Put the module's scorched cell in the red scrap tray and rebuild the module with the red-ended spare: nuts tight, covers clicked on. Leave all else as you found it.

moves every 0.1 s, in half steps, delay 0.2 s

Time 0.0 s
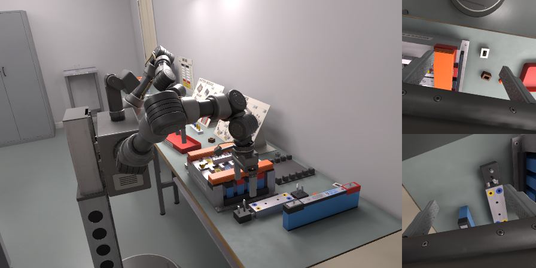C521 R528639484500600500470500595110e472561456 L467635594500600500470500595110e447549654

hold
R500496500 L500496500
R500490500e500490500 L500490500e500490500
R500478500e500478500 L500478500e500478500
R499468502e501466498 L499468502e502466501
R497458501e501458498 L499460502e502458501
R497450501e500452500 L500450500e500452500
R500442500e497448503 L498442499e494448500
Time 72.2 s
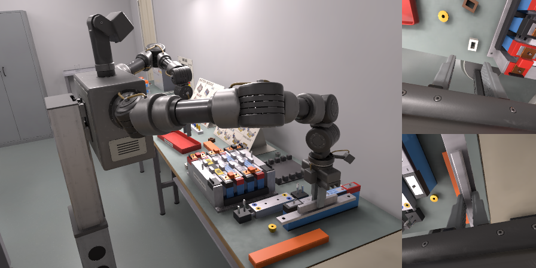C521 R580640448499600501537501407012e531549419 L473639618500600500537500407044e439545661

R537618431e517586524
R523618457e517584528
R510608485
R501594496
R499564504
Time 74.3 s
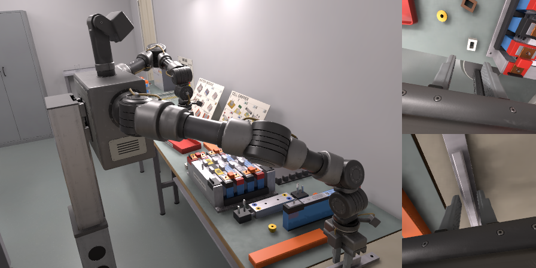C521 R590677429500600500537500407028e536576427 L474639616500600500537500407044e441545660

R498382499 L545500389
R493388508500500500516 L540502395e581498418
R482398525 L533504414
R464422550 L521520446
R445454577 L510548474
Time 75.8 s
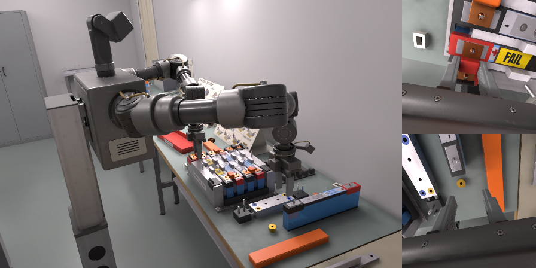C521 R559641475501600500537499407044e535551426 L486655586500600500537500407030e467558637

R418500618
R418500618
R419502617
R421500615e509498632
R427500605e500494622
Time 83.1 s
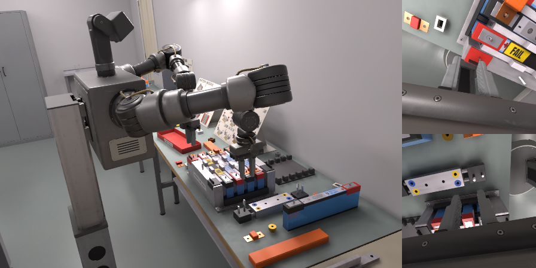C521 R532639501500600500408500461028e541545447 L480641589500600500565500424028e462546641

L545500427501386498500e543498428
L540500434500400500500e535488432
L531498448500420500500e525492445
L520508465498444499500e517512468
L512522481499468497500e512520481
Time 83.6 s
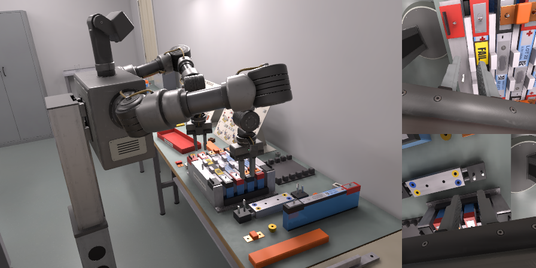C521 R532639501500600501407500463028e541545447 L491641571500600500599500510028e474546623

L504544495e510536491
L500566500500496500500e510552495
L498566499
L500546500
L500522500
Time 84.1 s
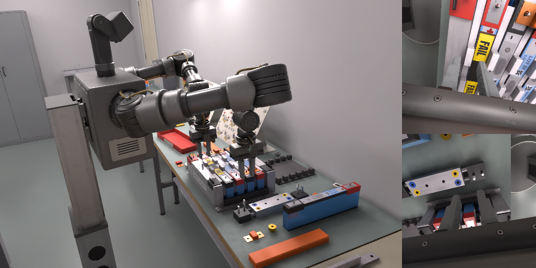C521 R532639501500600501407500463028e541545447 L494647566500600500593500537028e477553618

L500508500
L498504499500502500472
hold
L500500500500500500500
hold
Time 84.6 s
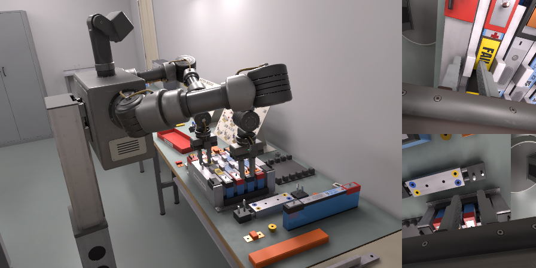C521 R532639501500600501407500463028e541545447 L494656566500600500593500537028e478558617

hold
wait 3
L500482500
L500460500
L500424500
R498500499498500499500 L497398501
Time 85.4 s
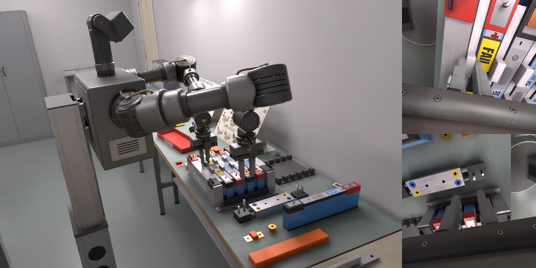C521 R532639501500600501407500463028e541545447 L494655566500600500593500537013e478558617

L498382499e477408508
R497500501 L499380502e473402504
R493498512 L500392500e468398500
R489498530 L499406502e467408498
R478500558 L493438512500498500500e470436506
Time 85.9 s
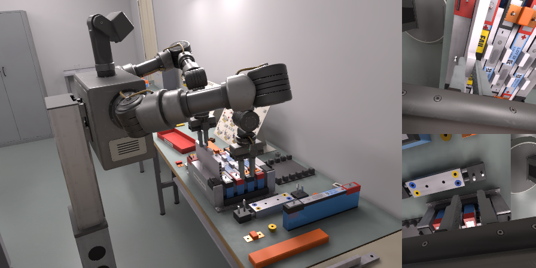C521 R532640501500600500407500463028e541545447 L494634566500600500593500537013e474539619

R465500585 L487466529498496499500
R456500609 L475490559498492499500
R449500626 L464498587498486499500
R446500634e487496645 L453500611500482500500
R446498629 L446500623500482500500
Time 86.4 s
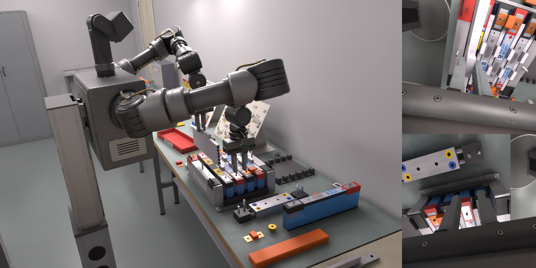C521 R526639517500600500407500463028e543544465 L491618571500600500592500539013e466526623

R450498618 L442498628500480500500
R457504601 L440498627500480500500e400508599
R470522572 L442498628500480500500e390506591
R483542543 L446500625500480500500e388520585
R493566519 L445508627502480501500
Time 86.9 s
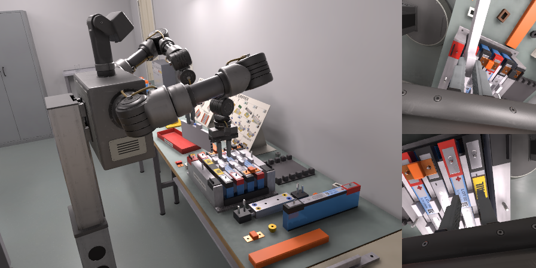C521 R515640545500600499407500463028e538545498 L480618598501600499585500552013e446528649

R498576506 L448524619502482501500
R501562498 L453554604500484500500
R501536498 L463584584500486500500
R500514500 L478606552
L490616526502496501500e508572514
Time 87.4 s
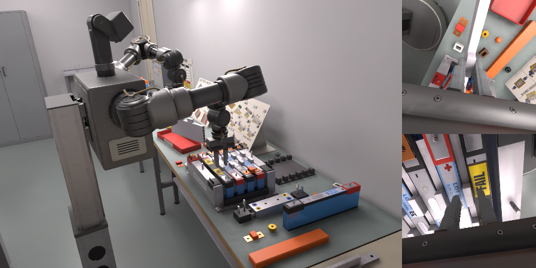C521 R511654553500600499407500463028e536557506 L465623631500600500575500566013e420536668

L497616507e521568506
L501610498e525568501
L501586496e520556499
L501560498
L503532499
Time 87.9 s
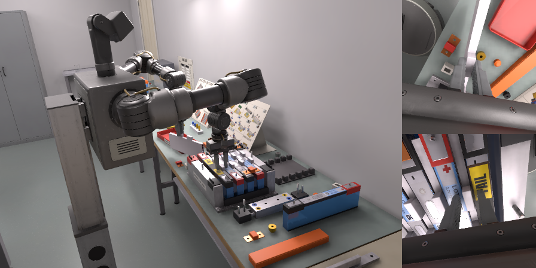C521 R512656553500600500407500463028e537558506 L462651639499600500572500570013e419554672

R498500499500500500472 L501514496
R501500498
hold
hold
hold
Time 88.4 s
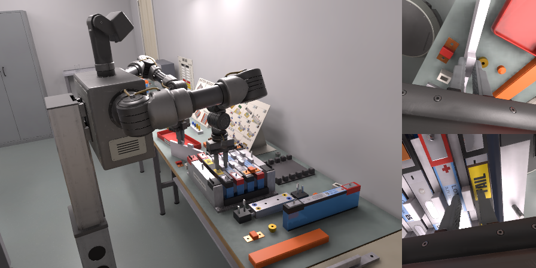C521 R511656553500600500407500463026e537558506 L462659639500600500572500570013e421560672

hold
hold
hold
L500502500500500500515
hold
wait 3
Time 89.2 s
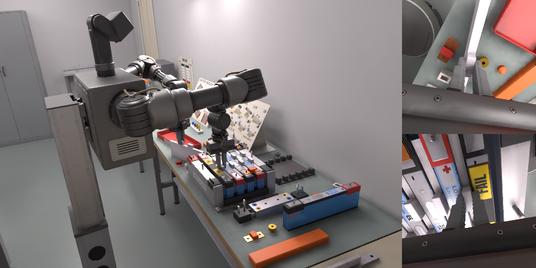C521 R512656553500600500407500463013e537558506 L462659639500600500572500569017e421560672

hold
R498490499 L500490500
R498474499e498476499 L500474500
R500444500e499452491 L501448498
R500412500e498432484 L499420497
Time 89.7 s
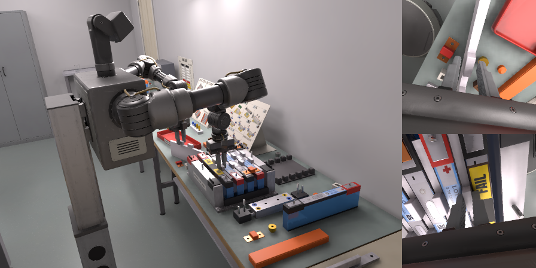C521 R511655553500600500407500463013e537558506 L462658639500600500572500569028e421560672

R498388499e493416480 L504418489500500500509
R498380499e490410477 L513440471500504500500
R500384500e486412475 L528470444500508500500
R501398498e478412479 L544490418500512500500
R507422494500496500500e477420476 L555498395499514502500
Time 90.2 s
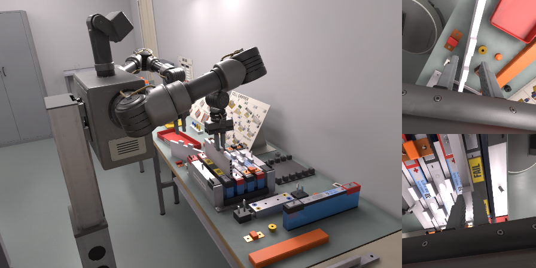C521 R511631553500600500407500463013e535541503 L464643635501600500573500568037e420550671

R515452484502488501500e487448472 L561498380499516502500
R528480461502474501500 L563498376500518500500
R545494438500456500500 L566498373498518499500
R565500416500438500500 L566500373498518499500e606498404
R577500399500426500500 L564500372500518500500e599494394
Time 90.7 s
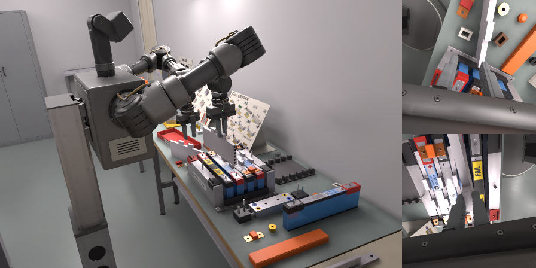C521 R515618548500600500413500451013e532526495 L478642608500600500582500558037e446547657

R584498389500418500500 L564500372501518498500
R585498385501416498500e509498377 L564498372501518498500
R584498387501414498500e503500381 L561498380498516499500
R583502390500416500500e499512390 L554498392498516499500
R582516392500416500500e499528397 L545510412498512499500
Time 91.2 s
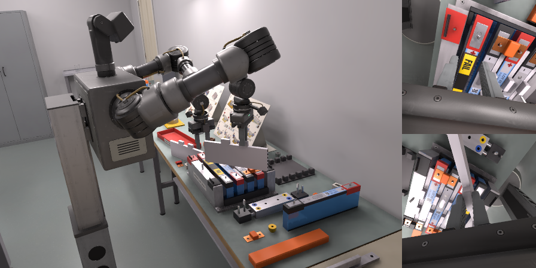C521 R534618523500600500461500408013e537526468 L494642577500600500589500545037e470548630

R578542397500420500500e500540410 L532528439501510498500
R569574411501430498500e506554434 L518558464
R552602432500448500500e514572458 L508584486
R532614461500468500500e520590476 L503586497
R515620482500484500500e522596493 L500568504
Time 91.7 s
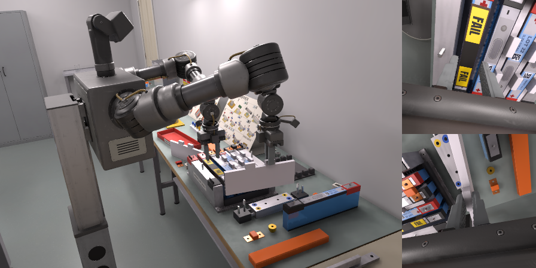C521 R552626499500600500522500402013e537533445 L502647560500600500593500537037e480552610

R505612498501494498500 L499540502
R498596499 L497518501
R497570503 L496506499
R497540503500500500500
R499516504 L499500502500500500480
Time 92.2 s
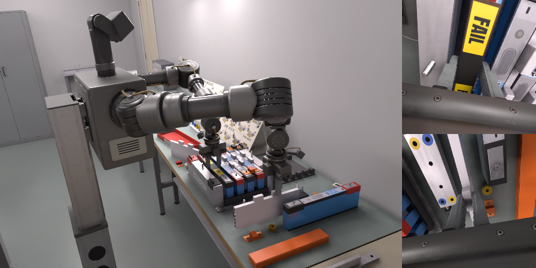C521 R557656493500600500537500407013e541553443 L503662560500600500593500537037e481563608

L499500502
R499500502
hold
hold
hold
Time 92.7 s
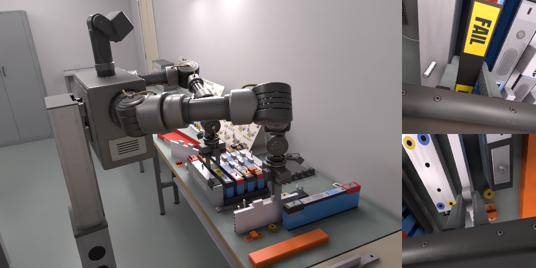C521 R556659493500600500537500407013e542557444 L503662559500600500593500537032e481563608

hold
hold
R499502502500498500515
hold
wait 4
R500490500 L500490500
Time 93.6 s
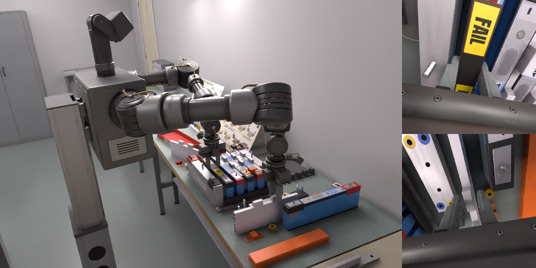C521 R556659494500600500537500407028e542557444 L503662559500600500593500537032e481563608

R500474500 L500474500
R500446500 L500444500
R498416499 L501408498
R507412498500502500528 L498374499
R526432499 L498370499e485412511
R557462503 L498378499e482414508
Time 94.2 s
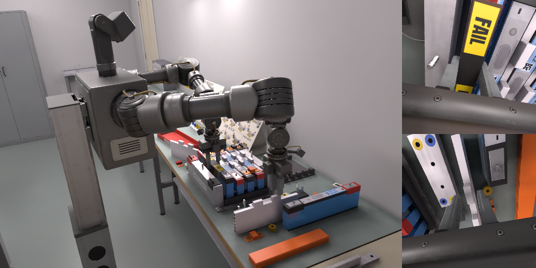C521 R557653494500600500537500407028e541551442 L503657560499600500593501537032e481558609

R590486505 L502390501e477402498
R616498506 L502402507e474408501
R630500507 L495422518e472428513
R626498506 L482448542e470458538
R609498506 L470470572498498499500e464476565
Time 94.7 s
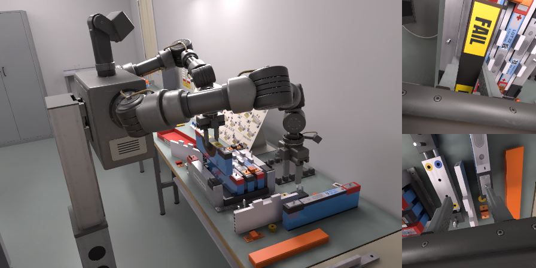C521 R574641494499600500537500407056e542547448 L503629560500600500593500537032e476537611

R581498506 L462482599500496500500e454484585
R551498507 L457488612500494500500e445490592
R525498503 L455486618e436490595
L452486614500496500500e427492596
R500498496 L452486614502494501500e423492588
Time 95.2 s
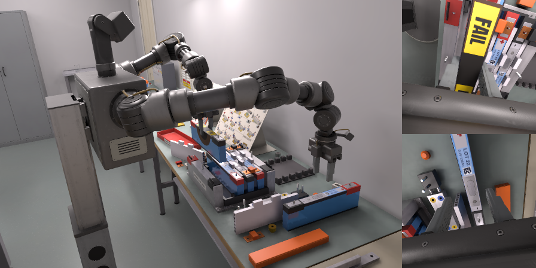C521 R598641496499600500537501407056e544552469 L497624578500600499592500539032e467532628

L454486613e420494581
L455486616502494501500e415496577
L455486616500494500500e408498572
L454486615e407500565
L454486613501494498500e408502557
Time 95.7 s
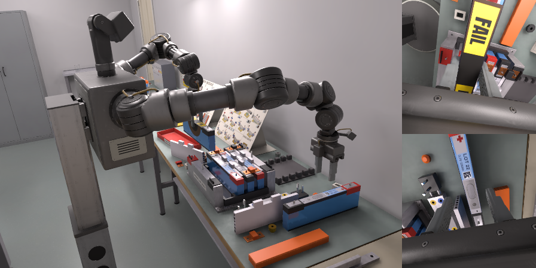C521 R600641496500600500537500407056e544553471 L486624608500600499591500541032e448533651

L454486613503494499500e408504550
L455486616502494501500e411506543
L455486616502494501500e414506535
L456484614500494500500e416504530
L457484612501494498500e422506524
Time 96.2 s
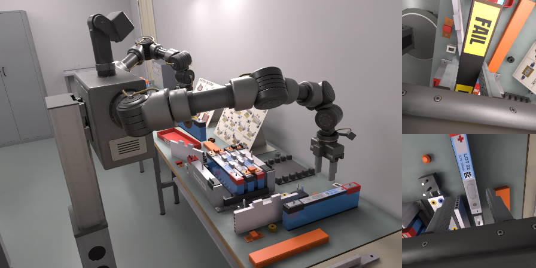C521 R600641496500600500537500407056e544553471 L475624637500600499590500544032e424535666

L456484614502494501500e433508519
L456484614502492501500e443510514
L458484615e449506510
L459492613503494499500e459508508
L457508612503494499500e474514507
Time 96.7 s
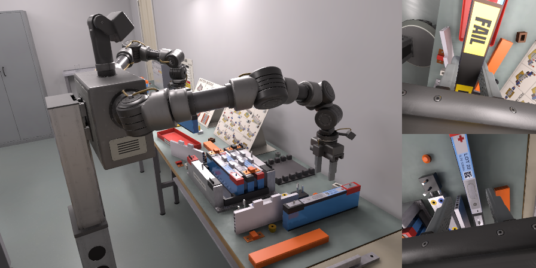C521 R599641496500600500537500407056e544553471 L464624667500600499588501547032e406539672

L459530606503492499500e486530509
L463556595e498542510
L473560571504496501500e508538507
L485540544e514524503
L497510518502498501500e513508501
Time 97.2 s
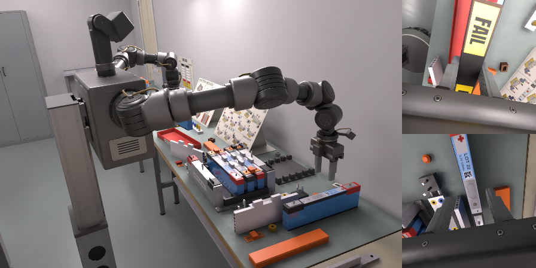C521 R599641496500600500537500407056e544553471 L454633694501600499586500551032e398546675

Le509500499
hold
hold
hold
hold
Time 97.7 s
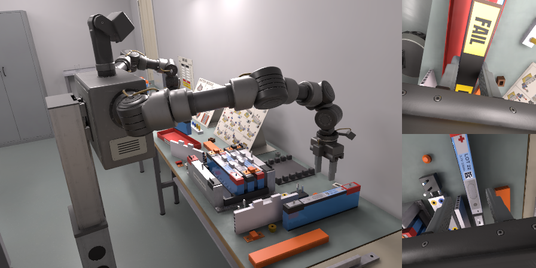C521 R600641496500600500537500407056e544553471 L451641701500600499585501552032e400550676

hold
R498500493 L498482493
R497498490 L500478489
hold
R498498493
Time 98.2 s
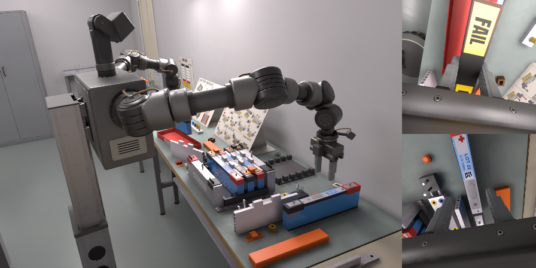C521 R600641496500600500537500407056e544553471 L452641701500600499585501552032e400550676

hold
hold
R500502496 L500486496
R498516493 L498498495e500498500
R498538493e504532501 L498512493e504510501
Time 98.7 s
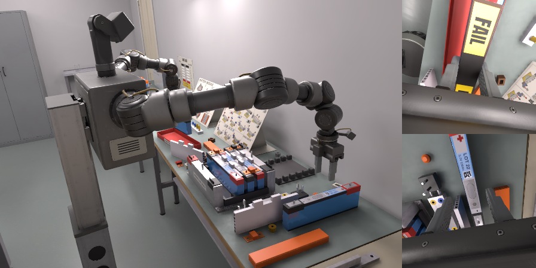C521 R599641496500600500537500407056e544553470 L452640701500600499585501552032e400550676

R498572495e504562506 L498536493500502500500
R500596496e503578514 L500554494
R500598496 L500564496e509542504
R500580496 L497562497e507548503
R500550496 L495546496e506540500
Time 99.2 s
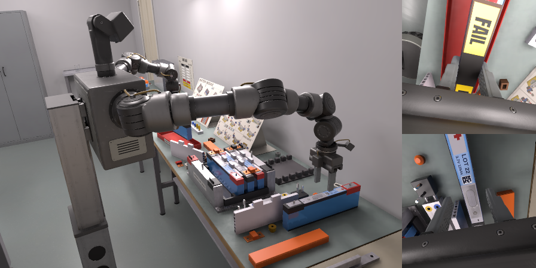C521 R599650496500600500537500407056e545563472 L452648700500600499586500551032e401555676

R498524495 L496528494
L498506493
L498498495
hold
hold
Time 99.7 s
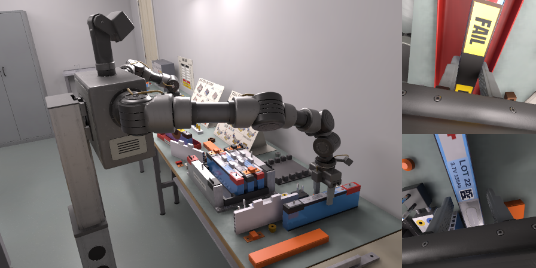C521 R599665496500600500537500407056e545572475 L452664700500600500586500551032e403564676

R500500500500500500461
hold
hold
hold
hold
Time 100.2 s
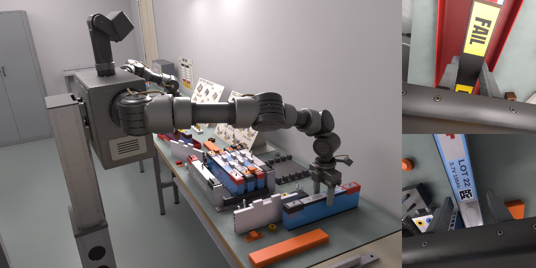C521 R599665496500600500537500407052e545572475 L452664700500600500586500551032e403565676

hold
hold
hold
L500504496500500500520
hold
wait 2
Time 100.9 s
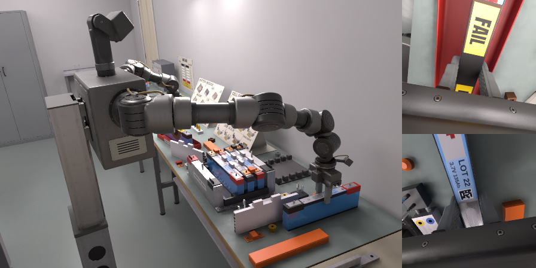C521 R599665496500600500537500407032e545572475 L452664700501600500586499551032e403565676

hold
hold
R500490496 L498490499
R500472496 L498472499
R500444496 L498444499
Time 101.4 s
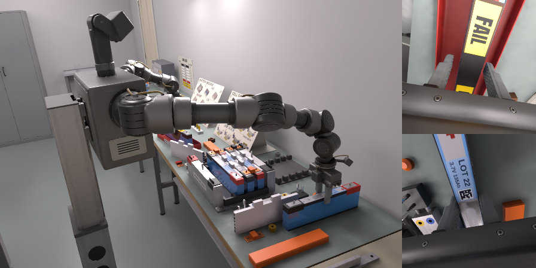C521 R599665496500600500537500407032e545572475 L452665700500600500586500551052e403565676

R498406499 L496410499
R495378507 L495396492
R486360509501496496500 L495402481500498500500
R471362521501488498500 L501428458500494500476
R448372536503478499500 L511458427499492502500e490476498
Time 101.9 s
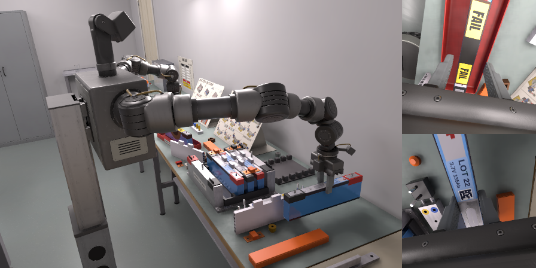C521 R599651495499600500537500407032e545563471 L452647699500600500586500551052e399558677

R424390552502466501500 L518484398497490501500e503476497
R405400564503458499500e483422472 L520494377498488499500e514474497
R394422570500452500500e483430489 L520498364498486499500
R388450573500452500500e487450501 L519500362498484499500
R387472572500452500500e491466513 L523500363498484499500
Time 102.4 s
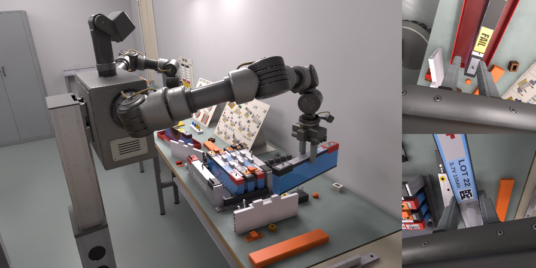C521 R584627506500600500560500420032e543543463 L457639676500600500581500558028e398551676

R390482574502450501500e493474525 L524502366498486499500
R391486572502450501500e493478536 L523500380498488499500
R389484571500450500500e493478547 L516500403497490501500
R389482571500452500500e492480555 L507500436
R388480575500452500500e488476564 L500500466498496499500
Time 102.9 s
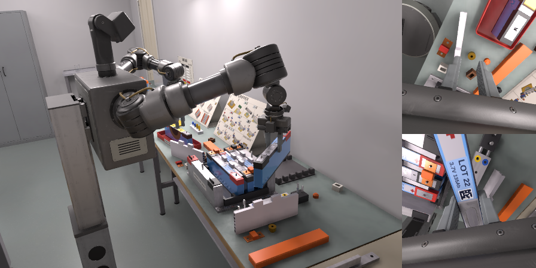C521 R558625523500600500588500452032e541536466 L463639645500600500574499568028e411549673

R388482573500452500500e486480570 L496500488
R388484573500450500500e483484577
R392486570500452500500e479486582
R392486568502452501500e471482587
R392486568502452501500e466482588
